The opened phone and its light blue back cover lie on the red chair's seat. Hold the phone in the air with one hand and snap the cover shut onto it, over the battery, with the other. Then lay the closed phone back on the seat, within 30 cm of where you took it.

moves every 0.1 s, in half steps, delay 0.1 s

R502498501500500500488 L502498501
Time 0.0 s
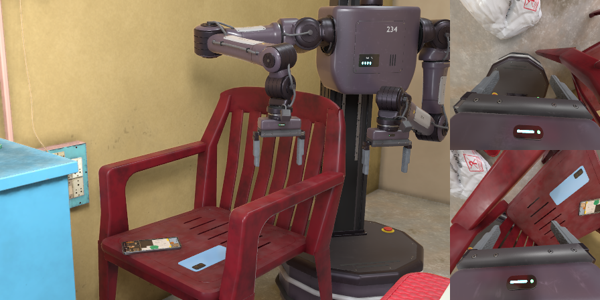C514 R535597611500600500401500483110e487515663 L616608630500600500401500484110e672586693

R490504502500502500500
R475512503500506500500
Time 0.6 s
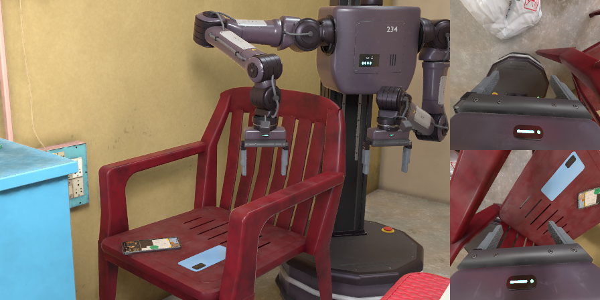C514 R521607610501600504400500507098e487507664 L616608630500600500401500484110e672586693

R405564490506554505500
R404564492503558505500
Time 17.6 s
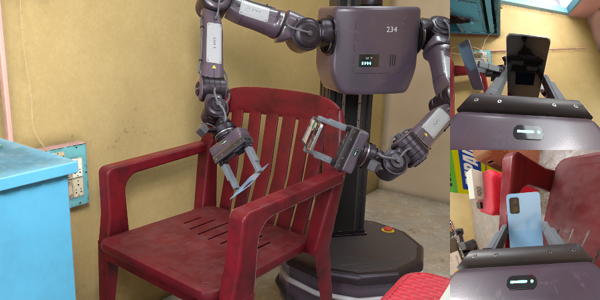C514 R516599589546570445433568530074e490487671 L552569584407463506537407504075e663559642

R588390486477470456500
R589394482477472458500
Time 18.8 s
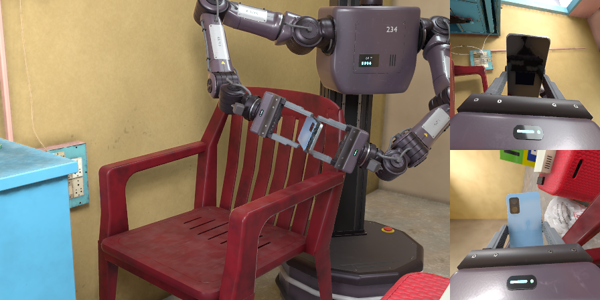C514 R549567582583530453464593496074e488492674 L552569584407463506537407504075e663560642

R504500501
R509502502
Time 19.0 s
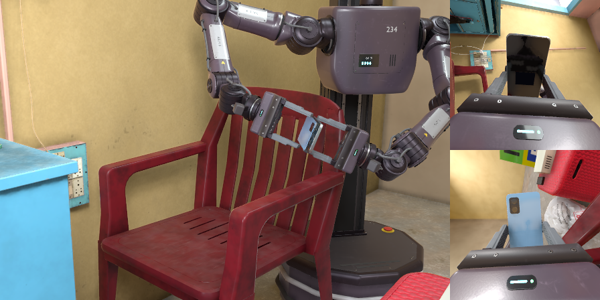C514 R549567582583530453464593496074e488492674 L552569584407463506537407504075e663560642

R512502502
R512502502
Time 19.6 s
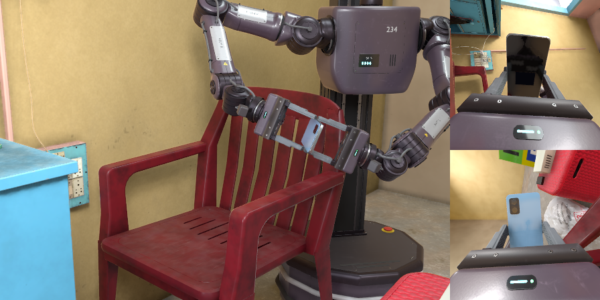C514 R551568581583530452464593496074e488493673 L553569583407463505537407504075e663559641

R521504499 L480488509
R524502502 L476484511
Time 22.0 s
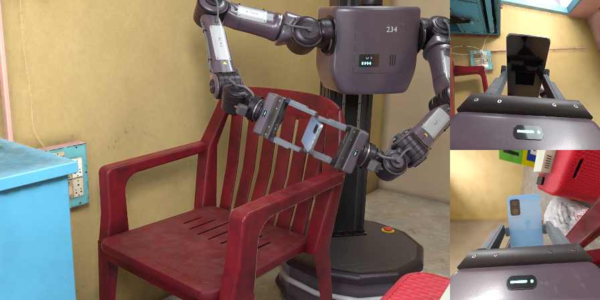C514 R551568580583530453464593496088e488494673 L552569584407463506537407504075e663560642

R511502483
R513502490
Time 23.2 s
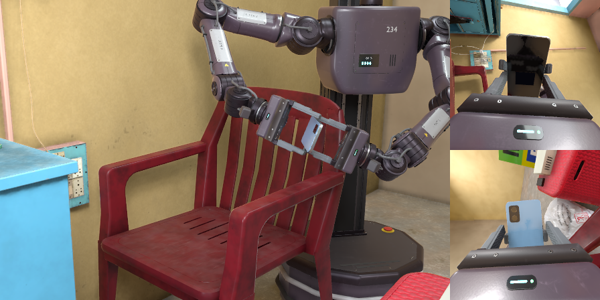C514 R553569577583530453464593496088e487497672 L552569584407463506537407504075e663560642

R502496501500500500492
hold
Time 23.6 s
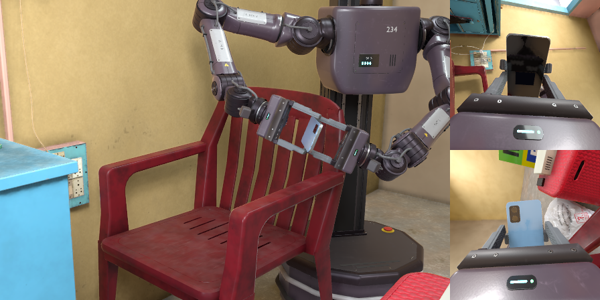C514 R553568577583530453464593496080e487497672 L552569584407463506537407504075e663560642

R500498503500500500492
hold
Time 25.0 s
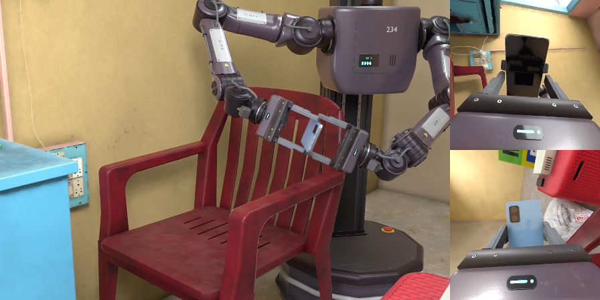C514 R552569577583530453463593496075e487496672 L552568583407463506537407504095e663559641

L502500504
hold
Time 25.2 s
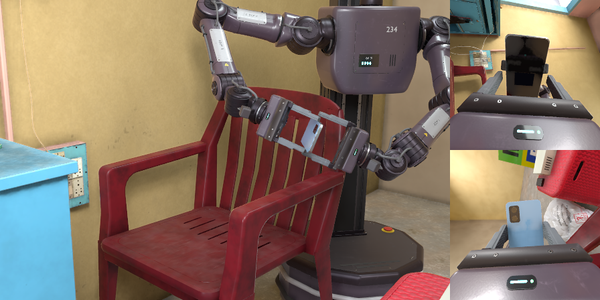C514 R553569577583530453463593496075e487496672 L552568583407463506537407504095e663559641

R489498504
R470500509502502501500
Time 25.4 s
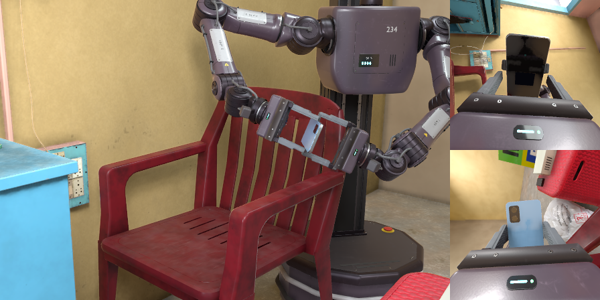C514 R552569578583531453463593496075e487496672 L552569584407463506537407504095e663560642

R448520517504504508500
R427552526507508521500
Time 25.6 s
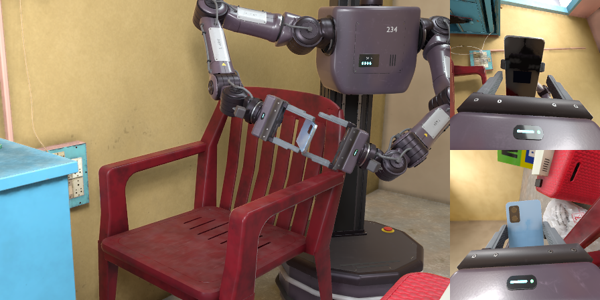C514 R548569578582532452462593497075e487495672 L552569584407463506537407504095e663560642

R415578532511512532500
R413594535511516540500
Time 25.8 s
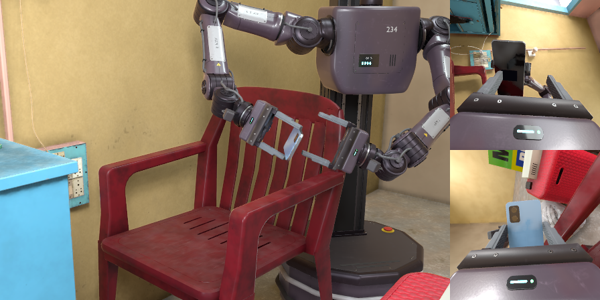C514 R536580583574545450450587504075e488491673 L552569584407463506537407504095e663560642

R411602534511514544500
R411604531510512549500
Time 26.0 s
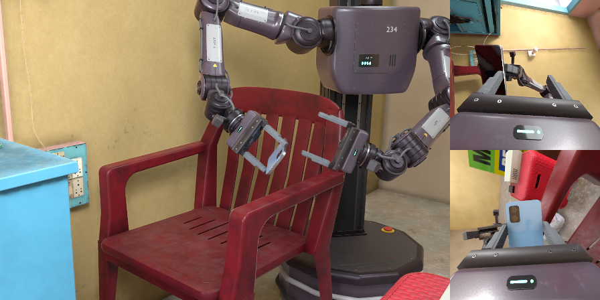C514 R529588585565555448440580508075e489490673 L552569584407463506537407504095e663560642

R411602528508510550500
R409602527508508550500
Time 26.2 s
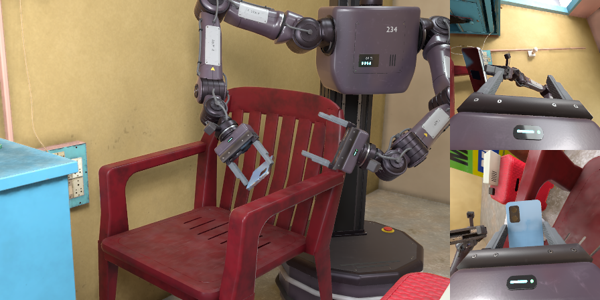C514 R519600588551568448426566514075e489490672 L552569584407463506537407504095e663560642

R410602525508506550500
R409602524509502553500
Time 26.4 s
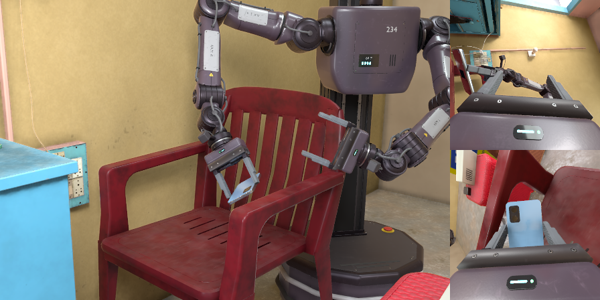C514 R508612591536578449415550517075e488492670 L552569584407463506537407504095e663560642

R410602523510500552500
R414602518510498549500
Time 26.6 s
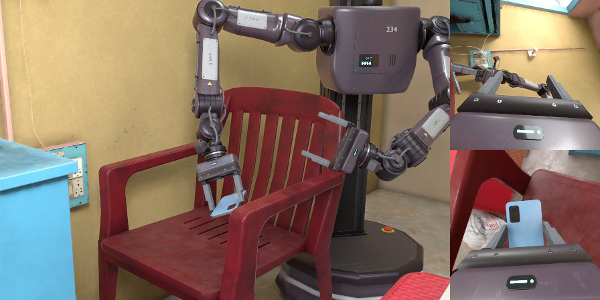C514 R498624594519585452407532519075e488498668 L552569584407463506537407504095e663560642

R423602515509496543500
R436598510508498532500
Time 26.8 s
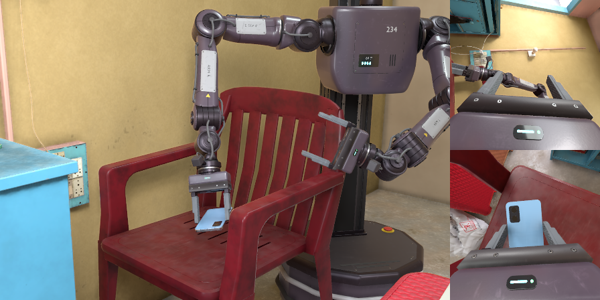C514 R488636595504589455403514518075e487506666 L552569584407463506537407504095e663560642

R455584508505498522500
R478558505
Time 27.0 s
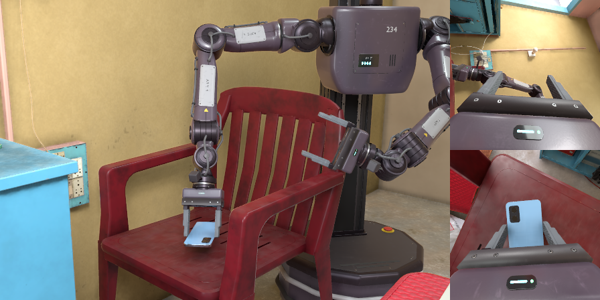C514 R481647596495590458402503518075e487516666 L552569584407463506537407504095e663560642

R493534502500500503500
R498520499
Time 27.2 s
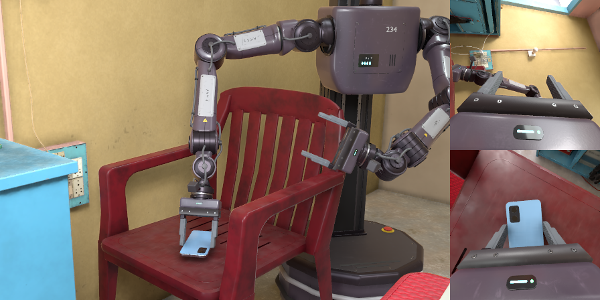C514 R479654597493591458401500517075e488525665 L552569584407463506537407504095e663560642

R501510498
hold
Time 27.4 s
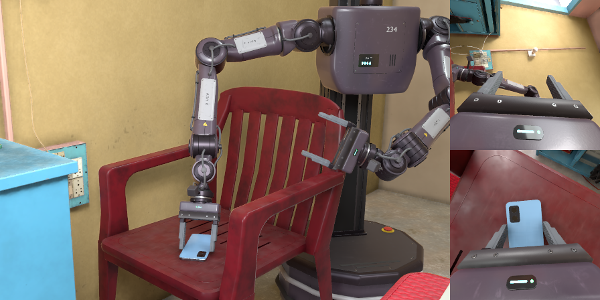C514 R479655596493590458401500517075e488527665 L552569584407463506537407504095e663560642

hold
R503502503500500500522
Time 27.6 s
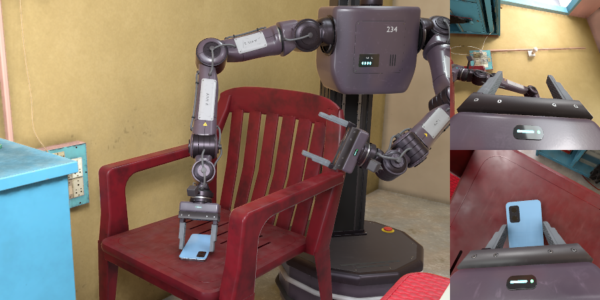C514 R479655596493590458401500517075e488527665 L552569584407463506537407504095e663559642

hold
hold
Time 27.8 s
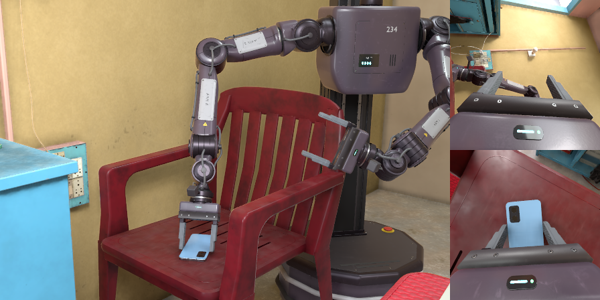C514 R479655596493590458401500517075e488527665 L552569584407463506537407504095e663559642

hold
R504500501
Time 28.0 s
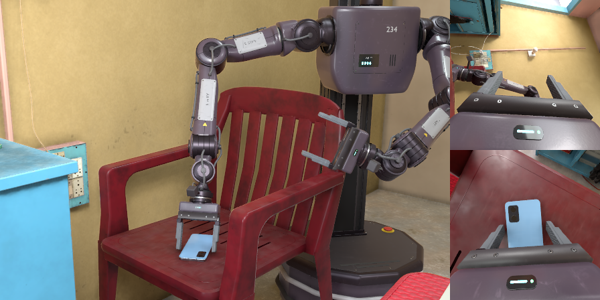C514 R479655597492591458401500517096e488527665 L552569584407463506537407504095e663559642

hold
R502496501
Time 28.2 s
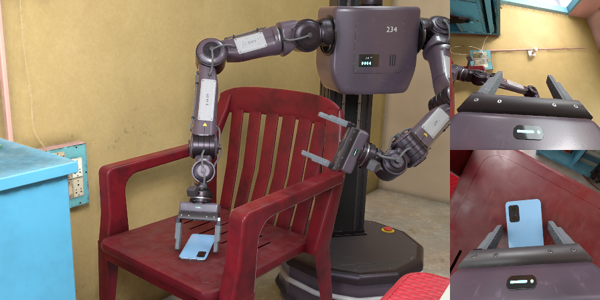C514 R479655597493591458401500517097e488527665 L552569584407463506537407504095e663559642

R502484501
R502468501
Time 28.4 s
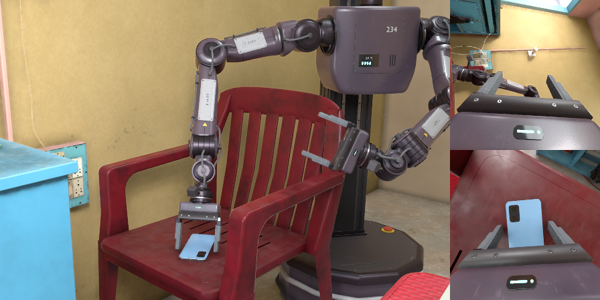C514 R479654597493591458401500517097e488526665 L552569584407463506537407504095e663560642

R502444501
R502426501
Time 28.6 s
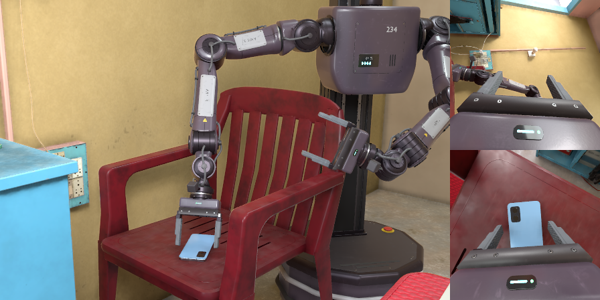C514 R479649597493591458401500517097e487520665 L552569584407463506537407504095e663560642

R500420500
R500424500
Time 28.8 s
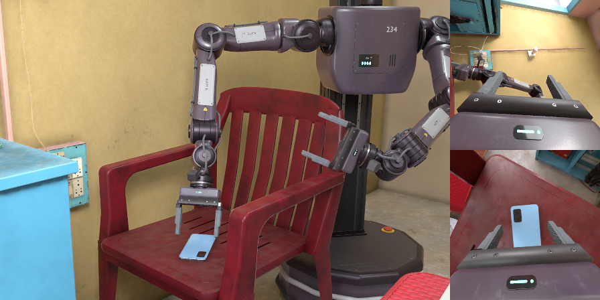C514 R479640597492590458401500517097e487512666 L552569584407463506537407504095e663560642

R502438501
R502458501
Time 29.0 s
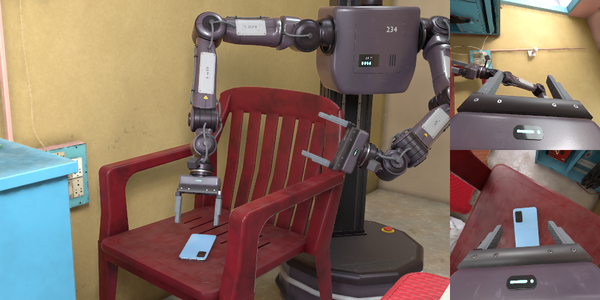C514 R479633597492590458401500517097e487505666 L552569584407463506537407504095e663560642

R502480501
hold
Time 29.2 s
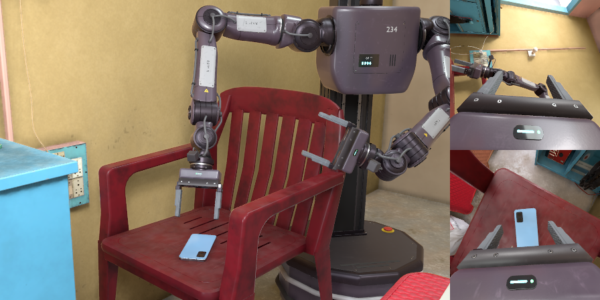C514 R479630597492590458401500517097e487503666 L552569584407463506537407504095e663560642

hold
hold
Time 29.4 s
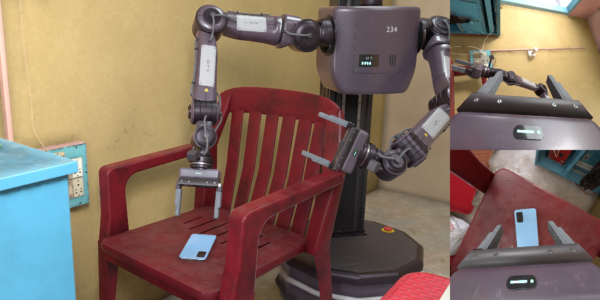C514 R479630597493591458401500517097e487503666 L552569584407463506537407504095e663560642

hold
hold
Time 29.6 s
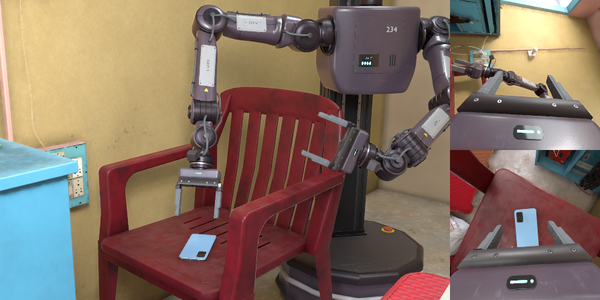C514 R479630597493591458401500517097e487503666 L552569584407463506537407504095e663560642

hold
hold
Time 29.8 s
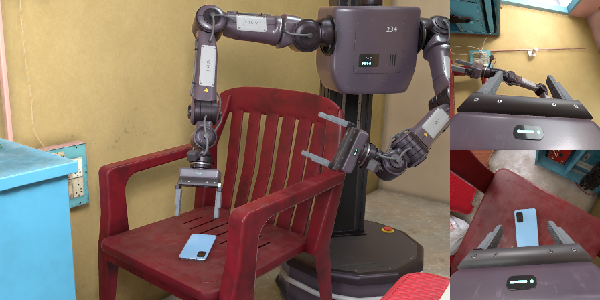C514 R479630597493591458401500517097e487503666 L552569584407463506537407504095e663560642

hold
hold
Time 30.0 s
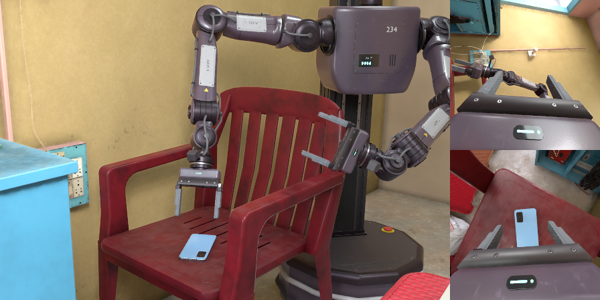C514 R479630597493591458401500517097e487503666 L552569584407463506537407504095e663560642

hold
hold
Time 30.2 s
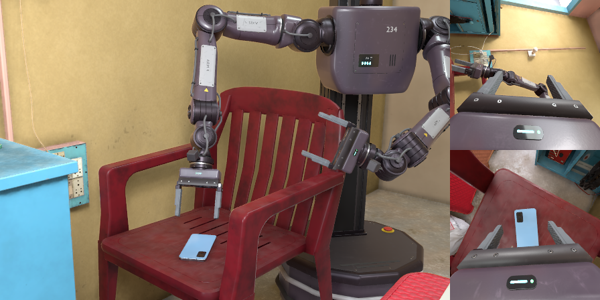C514 R479630597493591458401500517097e487503666 L552569584407463506537407504095e663560642

hold
hold
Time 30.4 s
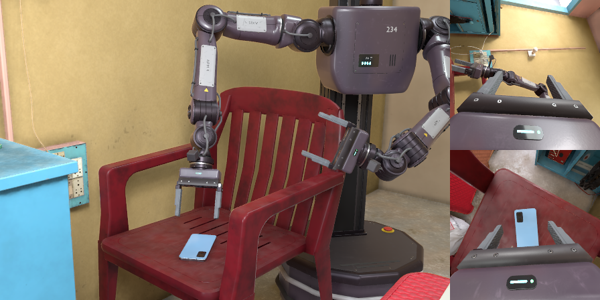C514 R479631597493591458401500517097e487503666 L552569584407463506537407504095e663560642

hold
hold
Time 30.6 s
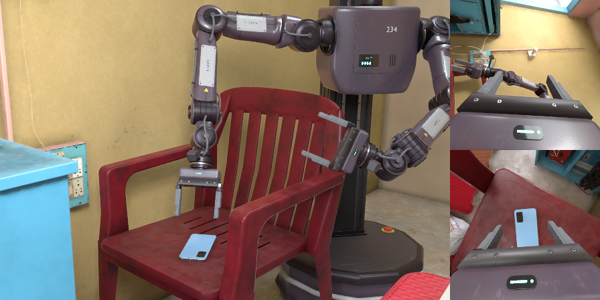C514 R479631597493591458401500517097e487503666 L552569584407463506537407504095e663560642

done
